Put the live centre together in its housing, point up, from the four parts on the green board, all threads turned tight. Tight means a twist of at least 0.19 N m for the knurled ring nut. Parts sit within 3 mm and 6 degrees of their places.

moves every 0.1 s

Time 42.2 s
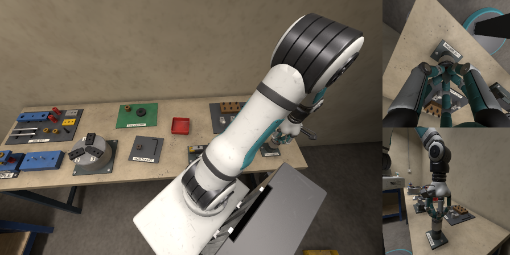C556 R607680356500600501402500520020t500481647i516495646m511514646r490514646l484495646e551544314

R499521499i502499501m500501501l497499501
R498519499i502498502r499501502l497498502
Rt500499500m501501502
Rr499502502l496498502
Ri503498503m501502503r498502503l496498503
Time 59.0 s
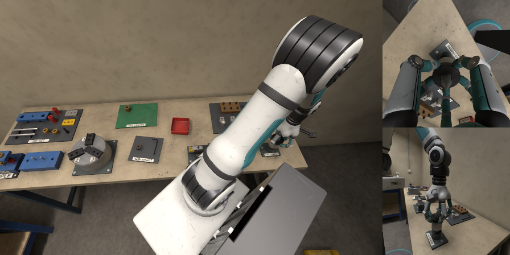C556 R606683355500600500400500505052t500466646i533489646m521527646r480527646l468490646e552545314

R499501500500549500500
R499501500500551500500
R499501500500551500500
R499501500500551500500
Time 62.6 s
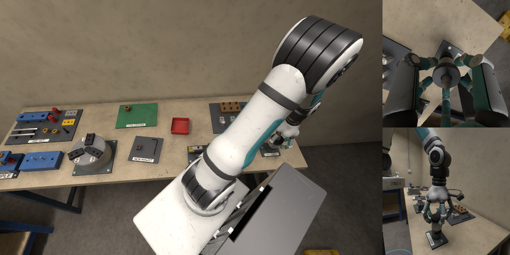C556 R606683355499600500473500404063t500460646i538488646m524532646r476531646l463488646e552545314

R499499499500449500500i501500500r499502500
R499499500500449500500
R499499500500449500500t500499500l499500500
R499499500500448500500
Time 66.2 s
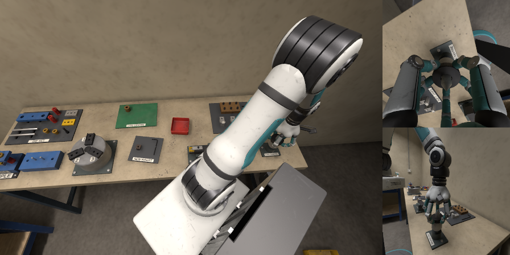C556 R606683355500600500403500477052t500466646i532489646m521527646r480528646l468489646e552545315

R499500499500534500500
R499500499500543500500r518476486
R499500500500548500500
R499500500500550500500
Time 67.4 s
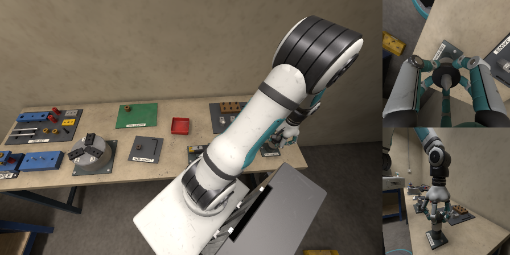C556 R606684355500600500540500592052t500466646i532489645m520527646r480528646l468489646e552545315

R499499500500552500500
R499500500500552500500
R499499500500551500500i474511487r519477486l528509486
R499499500500551500500
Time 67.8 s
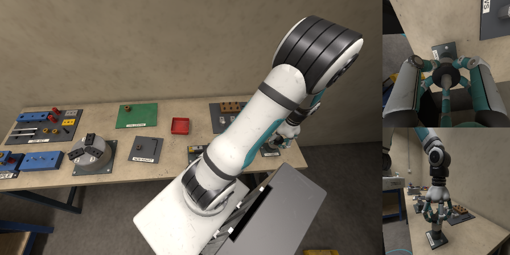C556 R606684355500600500593500537052t500466646i532490646m520527646r480528646l468489646e552545314

R499499500499551500500
R499499500500551500500
R499499500500552500500
R499499500500552500500
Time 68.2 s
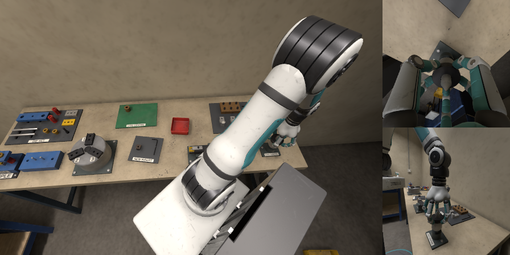C556 R606684355500600500592500461052t500466646i532490646m520528646r480528646l468489646e552545315

R499499500500551500500
R499499499500551500500
R499499499500551500500
R499499500500552500500
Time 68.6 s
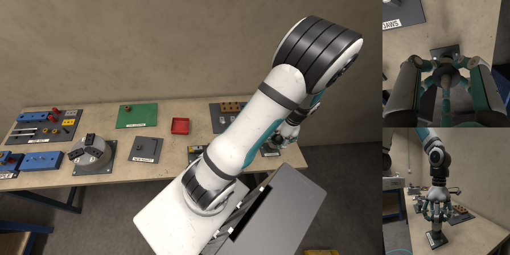C556 R606684355500600500539500408052t500466646i532490646m520528646r480528646l468489646e552545314

R499499499500552500500
R499499499500551500500
R499499500500547500500
R499499499500542500500i475509488m480477486r519478487l526510487
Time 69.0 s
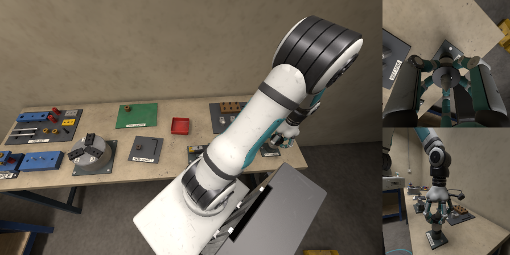C556 R606684355500600500467500406052t500466646i532490646m520528646r480528646l468489646e552545315

R499499499500532500500t500509497i487505495m490488495r509489495l513505495
R499499499500521500500t500499500i500500501m500499500r500499500l501500500
R499499499500512500500i501500500m500501500r499500500l500499500
R499499500500507500500l500500499
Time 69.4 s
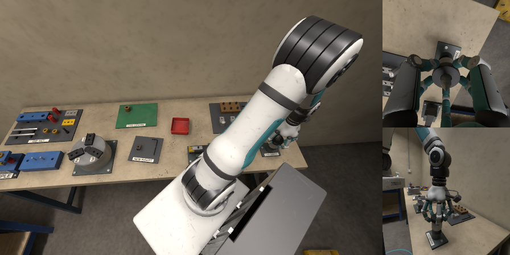C556 R606684355500600500441499419056t500464646i534489646m521529647r478529647l466488647e552545315

Rt500500499i500500499m500500499r500500499l500500499
R499500500500499500500t500499500i501500500m500501500r500501500l499500500
R499499499500489500500t500495500i504499500m503504500r498504500l496498500
R499499500500476500500t500495501i506498500m504505500r498505500l494498500
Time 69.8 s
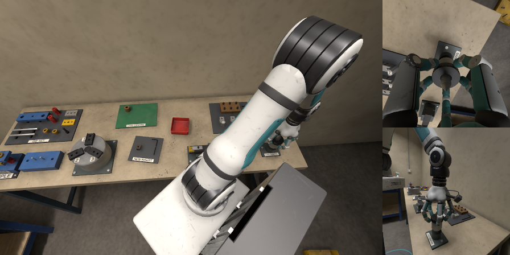C556 R606684355499600499450499413062t500461646i536488646m523531647r477531646l464487646e552545315

R499499500501464500500i504499500m503504499r498503500l496499500
R499499500501455500500m501501499
R499499499500450499500m500501500
R499500499500448499500m500500501
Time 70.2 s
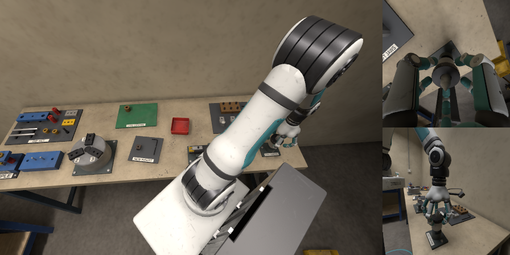C556 R606684355500600500517500401067t500459647i539488646m525534646r476533646l461487646e552545315

R499500500500448500500
R499499500500449501500
R499499500500449500500i501500501
R499499500500448500500
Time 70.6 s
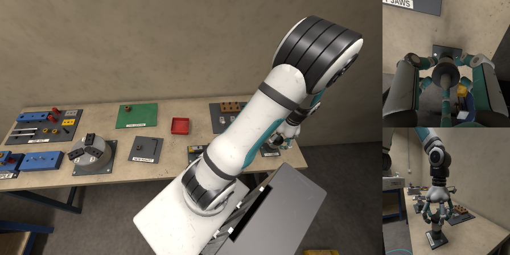C556 R606684355500600500581500442067t500459647i540487646m525534647r476533646l461487646e552545315

R498499500500448500500
R499499500500449500500
R499499499500449500500
R499500499500448500500
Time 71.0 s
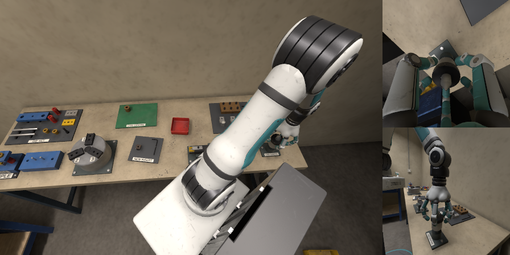C556 R606684355500600500599500516067t500459647i540487647m525534647r476533646l461487646e552545315

R499500500500448500500
R499499500500449500500
R499499500500449500500
R499499499500448500500
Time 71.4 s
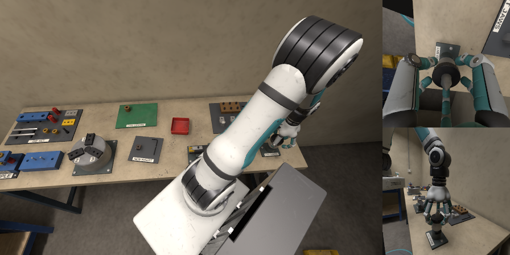C556 R606684355500600500559500581067t500459647i540487647m525534647r476533646l461487646e552545315

R499499500500448500500
R499499500500449500500
R499499500500449500500
R499500500500448500500
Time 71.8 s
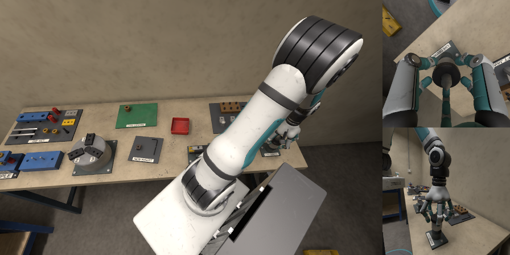C556 R606684355500600500485500599067t500459647i540487647m525534647r476533646l461487646e552545315

R499500500500448500500
R499499499500449500500
R499499499500449500500
R499499500500448500500
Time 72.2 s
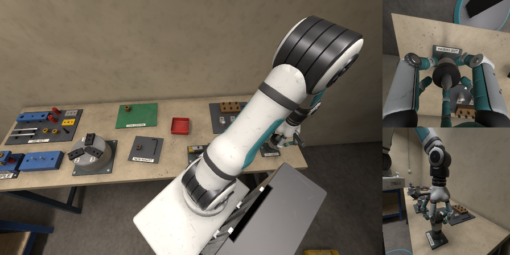C556 R606684355499600500420500560067t500459647i540487647m525534647r476533646l461487646e552545315

R499499500500448500500
R498499500500449500500i499500500m499499500
R498499500500452500500t500504500i495501500m497496500r502497500l503501500
R499499500501458500500t500505500i494501500m497495500r503497500l504502500
